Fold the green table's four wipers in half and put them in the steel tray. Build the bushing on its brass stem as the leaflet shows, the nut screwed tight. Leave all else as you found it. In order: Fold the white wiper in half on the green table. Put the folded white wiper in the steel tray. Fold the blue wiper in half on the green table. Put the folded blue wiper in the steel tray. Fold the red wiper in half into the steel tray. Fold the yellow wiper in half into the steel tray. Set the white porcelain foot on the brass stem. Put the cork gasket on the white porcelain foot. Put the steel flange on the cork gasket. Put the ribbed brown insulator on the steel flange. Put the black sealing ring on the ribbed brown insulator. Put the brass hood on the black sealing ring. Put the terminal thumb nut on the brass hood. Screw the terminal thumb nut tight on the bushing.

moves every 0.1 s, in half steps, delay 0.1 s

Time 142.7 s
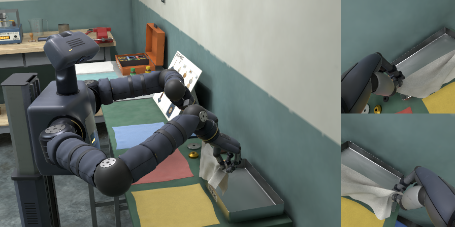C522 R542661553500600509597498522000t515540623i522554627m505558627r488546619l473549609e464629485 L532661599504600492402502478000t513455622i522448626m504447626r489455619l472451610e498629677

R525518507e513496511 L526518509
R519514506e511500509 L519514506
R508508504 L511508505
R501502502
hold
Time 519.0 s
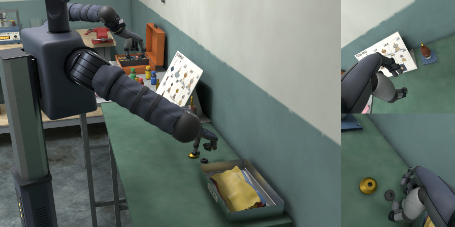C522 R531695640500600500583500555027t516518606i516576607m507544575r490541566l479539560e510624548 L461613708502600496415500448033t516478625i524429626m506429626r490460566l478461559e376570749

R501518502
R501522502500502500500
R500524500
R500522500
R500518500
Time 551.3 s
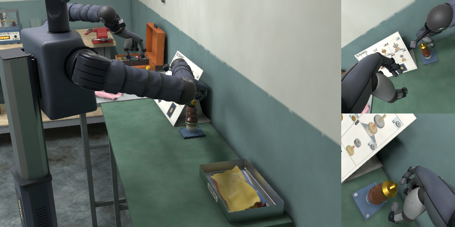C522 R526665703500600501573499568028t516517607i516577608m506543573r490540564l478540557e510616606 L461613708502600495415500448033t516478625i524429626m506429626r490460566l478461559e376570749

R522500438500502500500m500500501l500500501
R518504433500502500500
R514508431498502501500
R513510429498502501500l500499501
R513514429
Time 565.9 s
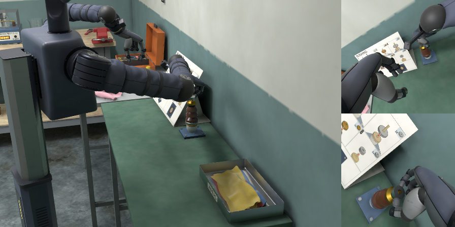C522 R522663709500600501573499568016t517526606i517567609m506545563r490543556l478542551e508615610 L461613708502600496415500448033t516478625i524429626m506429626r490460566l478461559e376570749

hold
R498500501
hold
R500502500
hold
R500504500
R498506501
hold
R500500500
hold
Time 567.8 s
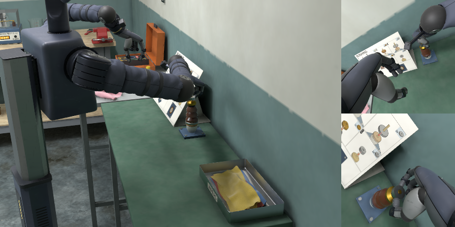C522 R522663709500600501573499568018t517524606i517570609m506545564r490542557l478542552e508615610 L461613708502600496415500448033t516478625i524429626m506429626r490460566l478461559e376570749

Rt487501500i513497500m500500502r500500502l501500502
Rt486504500i513495500m500500502
Rt491505500i507494500r500500501
Rt498507499i501493499m500500502r500500501l500500501
Rt504508499i496492498
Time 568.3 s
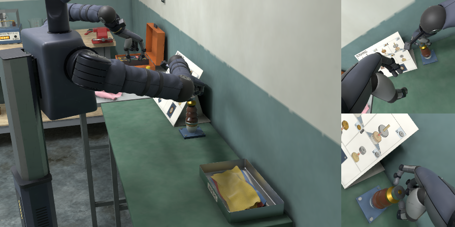C522 R522663709500600501573499568014t502527606i532566609m506545567r490542560l478541554e508615610 L461613708502600496415500448033t516478625i524429626m506429626r490460566l478461559e376570749

Rt505508499i495492498r500500501
Rt505505500i496495499
Rt506504499i496496498
Rt507503499i495496498
Rt508502498i494497497
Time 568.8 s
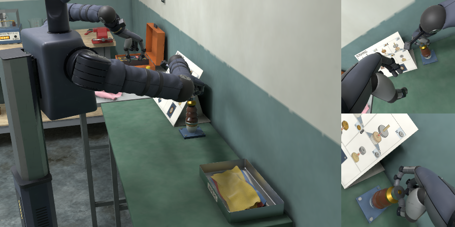C522 R522663709500600501573499568008t505531607i529563609m506545568r490542561l478541555e508615610 L461613708502600496415500448033t516478625i524429626m506429626r490460566l478461559e376570749

Rt509502498i493496498l501500501
Rt509502497i493496497m500500501r500500501
Rt509502497i494494497
Rt508503497i495493497
Rt507503497
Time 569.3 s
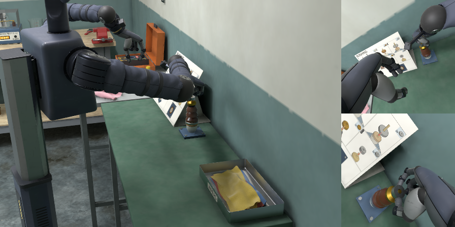C522 R522663708500600501573499568013t513529607i520568610m506545569r490542562l479541556e508615610 L461613708502600496415500448033t516478625i524429626m506429626r490460566l478461559e376570749

Rt503497499i498501499
Rt502496499i500504499
Rt499496500i501504500
Rt494498500i505502500
Rt489501500i511498500
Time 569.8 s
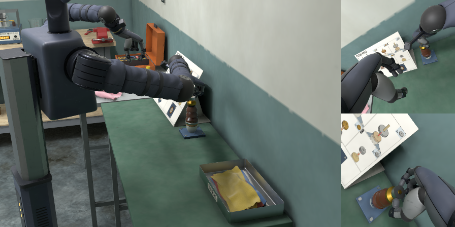C522 R522663709500600501573499568020t517523606i518571609m506545569r490542562l479541556e508615610 L461613708502600496415500448033t516478625i524429626m506429626r490460566l478461559e376570749

Rt486503500i514495500
Rt489505500i510494500
Rt495506500i503494500
Rt502508499i498493499
Rt505508499i495492498
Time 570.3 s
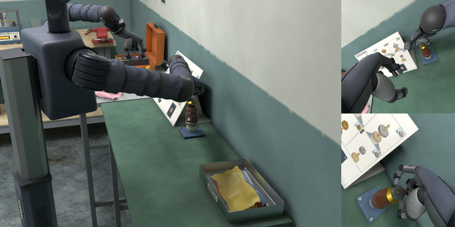C522 R522663709500600501573499568013t502528607i532566609m506545569r490542562l479541556e508615610 L461613708502600496415500448033t516478625i524429626m506429626r490460566l478461559e376570749

Rt506505499
Ri496496498
Rt506503499i496496498
Rt507503499i495497498
Rt509502498i494497498
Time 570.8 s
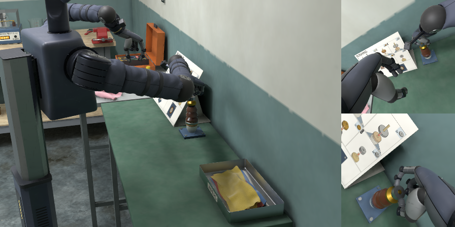C522 R522663709500600501573499568008t505531607i529564609m506545569r490542562l479541556e508615610 L461613708502600496415500448033t516478625i524429626m506429626r490460566l478461559e376570749

Rt510502497i493496497
Rt510502497i493495497
Rt508502497i494494497
Rt507503497i496493497
Rt503497499i497500499
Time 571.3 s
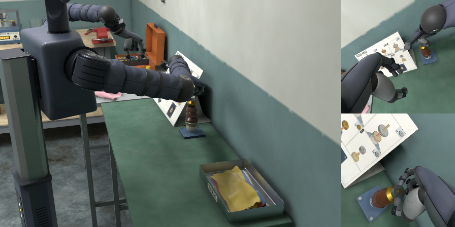C522 R522663708500600501573499568014t515528607i519568610m506545569r490542562l479541556e508615610 L461613708502600496415500448033t516478625i524429626m506429626r490460566l478461559e376570749

Rt502496499i499503499
R500500503t501496499i500504500
Rt497498500i504503500
Rt491500500i509500500
Rt486502500i513496500
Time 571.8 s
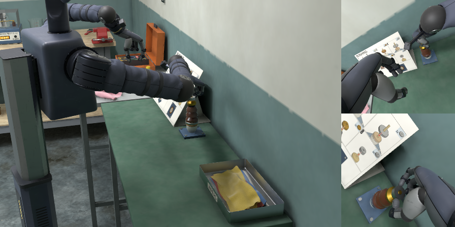C522 R522663709500600501573499568020t516523606i520572609m506545569r490542562l479541556e508615610 L461613708502600496415500448033t516478625i524429626m506429626r490460566l478461559e376570749

Rt486504500i511495500
Rt492505500i506494500
Rt500507499i500493499
Rt505508499i496492498
Rt506507499i495493498
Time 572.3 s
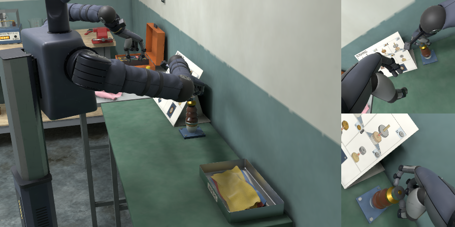C522 R522663709500600501573499568010t503530606i531563609m506545569r490542562l479541556e508615610 L461613708502600496415500448033t516478625i524429626m506429626r490460566l478461559e376570749

hold
Rt506503499i496496498
Rt507502499i495496498
Rt508502498i494497498
Rt509502498i493496498
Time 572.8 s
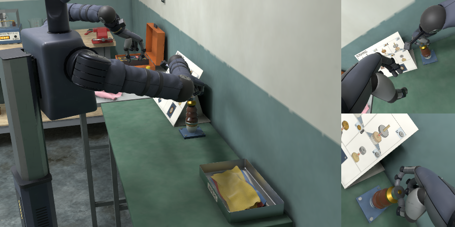C522 R522663709500600501573499568009t506531607i528564609m506545569r490542562l479541556e508615610 L461613708502600496415500448033t516478625i524429626m506429626r490460566l478461559e376570749

Rt509502497i493495497
Rt509502497i494494497
Rt508503497i496493497
Rt504497499i497499499
Rt503497499i499502499
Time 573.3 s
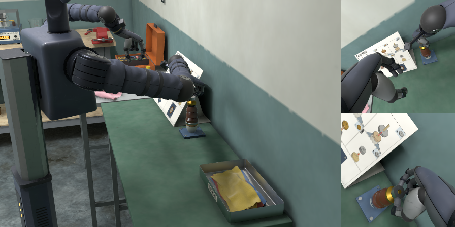C522 R522663708500600501573499568014t516528607i518568610m506545569r490542562l479541556e508615610 L461613708502600496415500448033t516478625i524429626m506429626r490460566l478461559e376570749

Rt501496499i499504499
Rt499497500i502504500
Rt493499500i506502500
Rt488501500i512498500
Rt486504500i514495500
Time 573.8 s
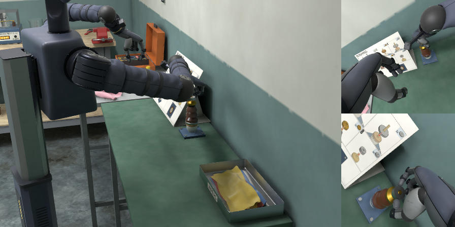C522 R522663709500600501573499568020t513523607i521572609m506545569r490542562l479541556e508615610 L461613708502600496415500448033t516478625i524429626m506429626r490460566l478461559e376570749

Rt490505500i509494500
Rt497506500i502493500
Rt503508499i497492499
Rt505508499i495492498
Rt505505499
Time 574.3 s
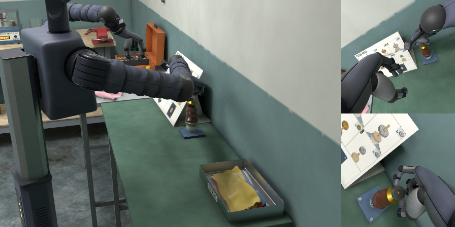C522 R522663709500600501573499568008t503531606i531562609m506545569r490542562l479541556e508615610 L461613708502600496415500448033t516478625i524429626m506429626r490460566l478461559e376570749

Rt506504499i496496498
Rt506503499i495497498
Rt507502498i494497498
Rt509502498i494497498
Rt509502497i493496497
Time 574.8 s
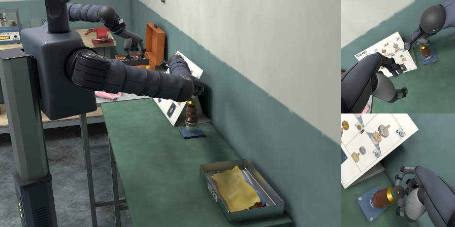C522 R522663709500600501573499568010t507531607i527565610m506545569r490542562l479541556e508615610 L461613708502600496415500448033t516478625i524429626m506429626r490460566l478461559e376570749

Rt510502497i494495497
Rt508502497i494494497
Rt506503497
Rt503497499i498500499
Rt502496499i499504500
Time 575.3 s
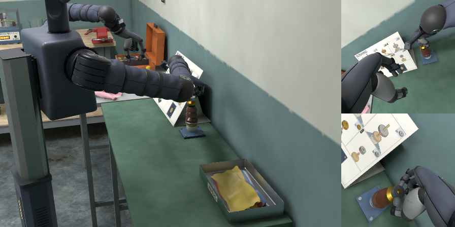C522 R522663708500600501573499568014t516527607i518568609m506545569r490542562l479541556e508615610 L461613708502600496415500448033t516478625i524429626m506429626r490460566l478461559e376570749

Rt500496500i500504500
Rt496498500i505503500
Rt490500500i510499500
Rt486503500i514496500
Rt487504500i511495500
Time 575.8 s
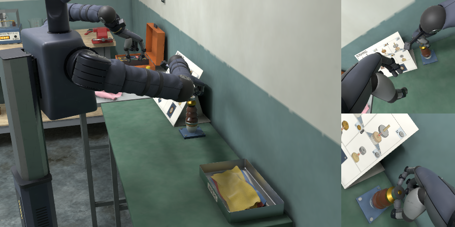C522 R522663709500600501573499568019t511524607i525571609m506545569r490542562l479541556e508615610 L461613708502600496415500448033t516478625i524429626m506429626r490460566l478461559e376570749

Rt494505500i505494500
Rt501507499i499493498
Rt505509499i495491498
Rt506506499
Ri496496499
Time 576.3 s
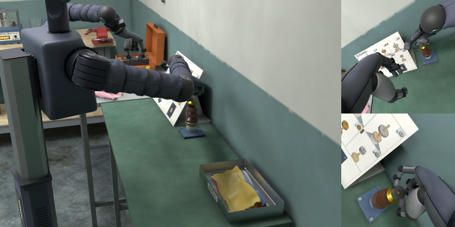C522 R522663709500600501573499568008t504531607i530562608m506545569r490542562l479541556e508615610 L461613708502600496415500448033t516478625i524429626m506429626r490460566l478461559e376570749

Rt506503498i496496498
R500502500t507503498i495497498
Rt508502498i494497498
Rt509502498i493496498
Rt510502497i493495497
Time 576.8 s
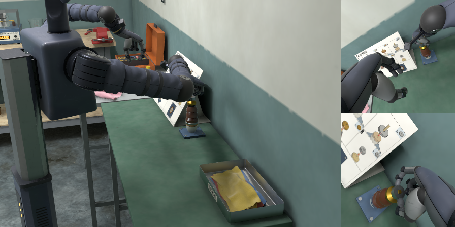C522 R522663708500600501573499568010t508531607i526566610m506545569r490542562l479541556e508615610 L461613708502600496415500448033t516478625i524429626m506429626r490460566l478461559e376570749

Rt509502497i494494497
Rt507503497i495494497
Rt503497499i496500499
Rt502496499i498503500
Rt502496499i500504500
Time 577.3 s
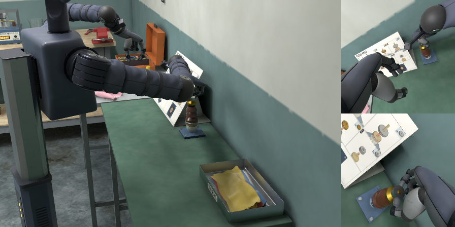C522 R522663709500600501573499568015t517526607i517568609m506545569r490542562l479541556e508615610 L461613708502600496415500448033t516478625i524429626m506429626r490460566l478461559e376570749

Rt498497500i503503500
Rt492499500i508501500
Rt487502500i513497500
Rt486504500i513495500
Rt491505500i507494500
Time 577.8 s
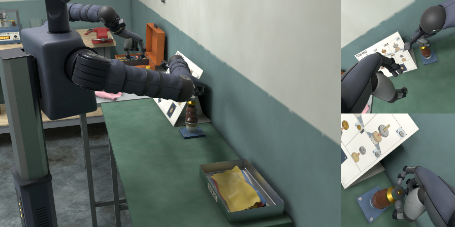C522 R522663709500600501573499568019t508524606i527570609m506545569r490542562l479541556e508616610 L461613708502600496415500448033t516478625i524429626m506429626r490460566l478461559e376570749

Rt498506500i501493499
Rt504508499i497492498
Rt505508499i495492498
Rt505505499i496495498
Rt506504499i496496498
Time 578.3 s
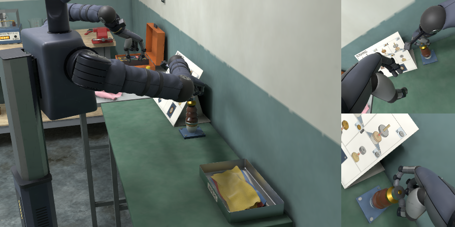C522 R522663709500600501573499568008t504531607i530562609m506545569r490542562l479541556e508615610 L461613708502600496415500448033t516478625i524429626m506429626r490460566l478461559e376570749

Rt507503499i495497498
Rt508502498i494497498
Rt509502498i493497498
Rt509502497i493496497
Rt509502497i494494497
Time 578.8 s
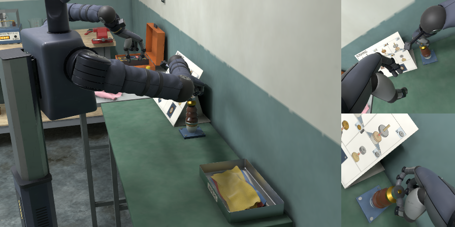C522 R522663708500600501573499568011t510530608i524567610m506545569r490542562l479541556e508615610 L461613708502600496415500448033t516478625i524429626m506429626r490460566l478461559e376570749

Rt508503497i495494497
hold
Rt502497499i498501499
Rt501496499i499504500
Rt500496499i501504500
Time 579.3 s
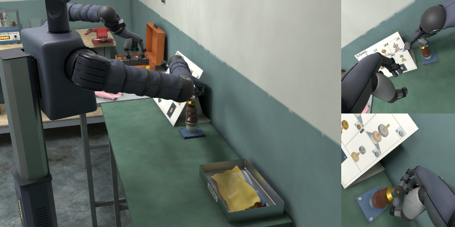C522 R522663709500600501573499568016t517526607i517568609m506545569r490542562l479541556e508616610 L461613708502600496415500448033t516478625i524429626m506429626r490460566l478461559e376570749

Rt495498500i506503500
Rt489501500i511499500
Rt485503500i513495500
Rt488505500i509494500
Rt495506500i504494500
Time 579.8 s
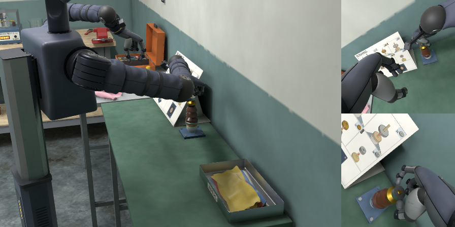C522 R522663709500600501573499568017t505525606i530568609m506545569r490542562l479541556e508615610 L461613708502600496415500448033t516478625i524429626m506429626r490460566l478461559e376570749

Rt502507499i498493498
Rt506508499i496492498
Rt506505499i496494498
Ri496496499
Rt506503499
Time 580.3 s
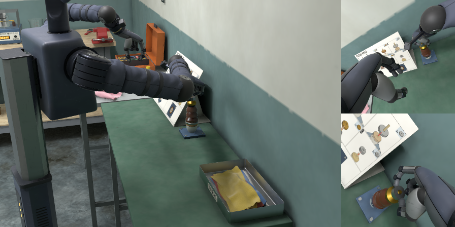C522 R522663709500600501573499568008t504531607i530562609m506545569r490542562l479541556e508615610 L461613708502600496415500448033t516478625i524429626m506429626r490460566l478461559e376570749

Rt507502499i494497498
Rt509502498i494497497
Rt510502497i493496497
Rt510502497i494495497
Rt508502497i494494497
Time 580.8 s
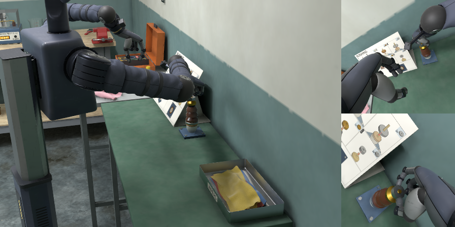C522 R522663708500600501573499568012t511530607i523567610m506545569r490542562l479541556e508615610 L461613708502600496415500448033t516478625i524429626m506429626r490460566l478461559e376570749

Rt507503497
Rt503497499i497500499
Rt502496499i499503500
Rt501496499i500504500
Rt497497500i504503500
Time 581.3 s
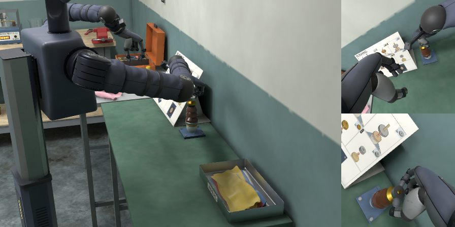C522 R522663709500600501573499568017t517525606i517569609m506545569r490542562l479541556e508616610 L461613708502600496415500448033t516478625i524429626m506429626r490460566l478461559e376570749

Rt491500500i509500500
Rt486502500i513497500
Rt486504500i512495500
Rt492505500i506494500
Rt500507500i500493499
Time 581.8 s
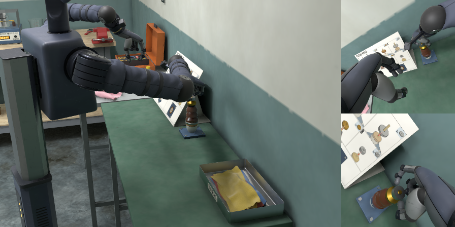C522 R522663709500600501573499568016t503526606i532568609m506545569r490542562l479541556e508615610 L461613708502600496415500448033t516478625i524429626m506429626r490460566l478461559e376570749

Rt505509499i496492498
Rt506507499i495493498
Rt505504499
Rt506503499i496496498
Rt507503499i495497498
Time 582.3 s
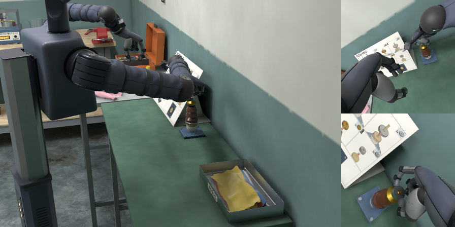C522 R522663709500600501573499568008t504531607i530562609m506545569r490542562l479541556e508615610 L461613708502600496415500448033t516478625i524429626m506429626r490460566l478461559e376570749

Rt508502498i494497498
Rt509502497i493496497
Rt509502497i493495497
Rt509502497i494494497
Rt507503497i495493497
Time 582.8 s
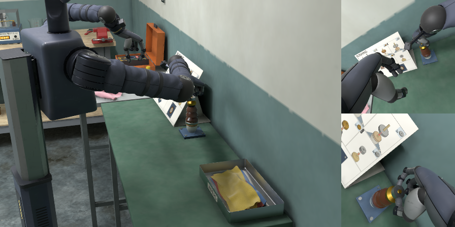C522 R522663708500600501573499568012t513529607i522568610m506545569r490542562l479541556e508616610 L461613708502600496415500448033t516478625i524429626m506429626r490460566l478461559e376570749

Rt504497499i497499499
Rt502497499i498502499
Rt501496499i499505500
Rt499497500i502504500
Rt494499500i507502500
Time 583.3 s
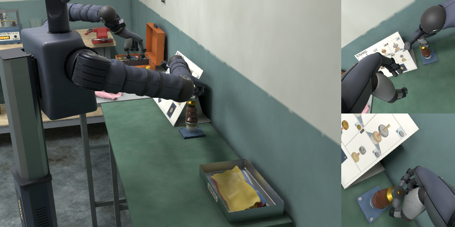C522 R522663709500600501573499568019t517524606i517570609m506545569r490542562l479541556e508616610 L461613708502600496415500448033t516478625i524429626m506429626r490460566l478461559e376570749

Rt488501500i512498500
Rt485504500i513495500
Rt489505500i508494500
Rt496506499i502493499
Rt503508499i497492498
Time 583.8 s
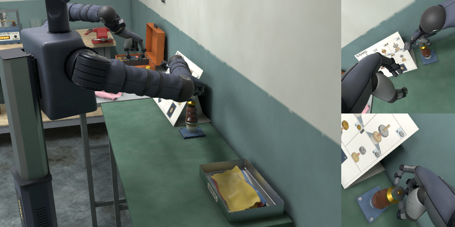C522 R522663709500600501573499568014t501527606i532567609m506545569r490542562l479541556e508615610 L461613708502600496415500448033t516478625i524429626m506429626r490460566l478461559e376570749

Rt506508499i496492498
Rt506505500
Rt506503499i496496499
Rt507503499i495496498
Rt508502498i494497498
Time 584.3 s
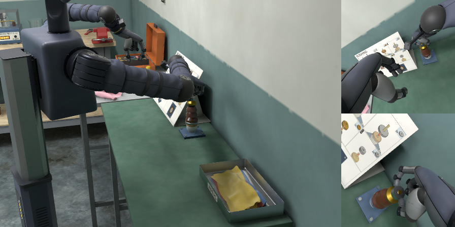C522 R522663709500600501573499568008t505531607i530563609m506545569r490542562l479541556e508615610 L461613708502600496415500448033t516478625i524429626m506429626r490460566l478461559e376570749

Rt509502498i494497498
Rt509502497i493496497
Rt509502497i493495497
Rt508502497i494494497
Rt506503497
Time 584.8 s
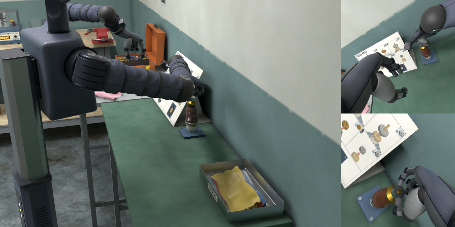C522 R522663708500600501573499568013t514529607i520568610m506545569r490542562l479541556e508616610 L461613708502600496415500448033t516478625i524429626m506429626r490460566l478461559e376570749

Rt503497499i498500499
Rt502496499i499504500
Rt500496500i500504500
Rt496498500i505503500
Rt490500500i510499500
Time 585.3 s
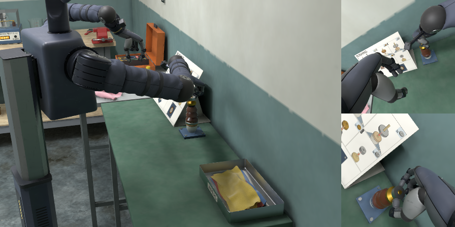C522 R522663709500600501573499568020t517524606i517571609m506545569r490542562l479541556e508616610 L461613708502600496415500448033t516478625i524429626m506429626r490460566l478461559e376570749

Rt486502500i514496500
Rt487504500i511495500
Rt494505500i505494500
Rt501507499i499493499
Rt505509499i495491498
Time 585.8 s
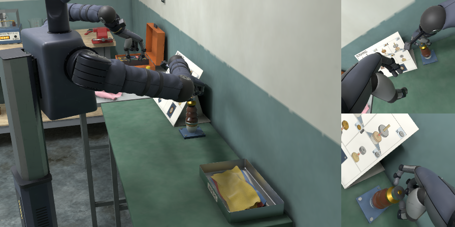C522 R522663709500600501573499568013t502528606i532565609m506545569r490542562l479541556e508615610 L461613708502600496415500448033t516478625i524429626m506429626r490460566l478461559e376570749

Rt506506499
Rt505504499i496496498
R500502500t506503499i496496498
Rt507503499i495497498
Rt509502498i494497497
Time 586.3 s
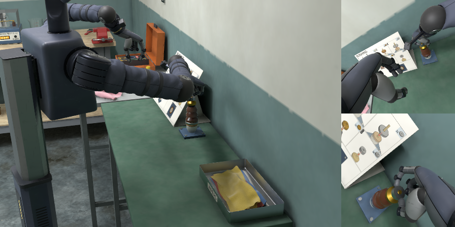C522 R522663709500600501573499568008t505531607i529563609m506545569r490542562l479541556e508615610 L461613708502600496415500448033t516478625i524429626m506429626r490460566l478461559e376570749

Rt510502498i493496497
Rt510502497i493495497
Rt509502497i494494497
Rt507503497i495493497
Rt503497499i497499499
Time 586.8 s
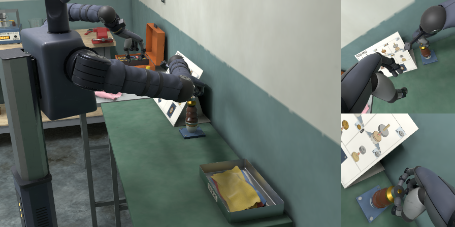C522 R522663708500600501573499568013t515528607i520568609m506545569r490542562l479541556e508616610 L461613708502600496415500448033t516478625i524429626m506429626r490460566l478461559e376570749

Rt502496499i499502499
Rt501496500i500504500
Rt498497500i503504500
Rt492499500i508501500
Rt486502500i512497500
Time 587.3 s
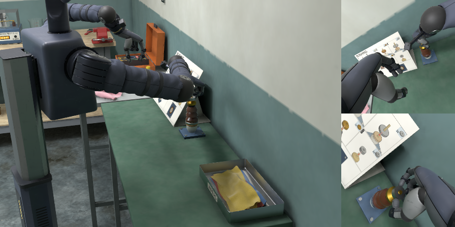C522 R522663709500600501573499568020t516523607i519571609m506545569r490542562l479541556e508616610 L461613708502600496415500448033t516478625i524429626m506429626r490460566l478461559e376570749

Rt485504500i512495500
Rt491505500i507494500
Rt498506499i501493499
Rt505508499i497492499
Rt506508499i496492498
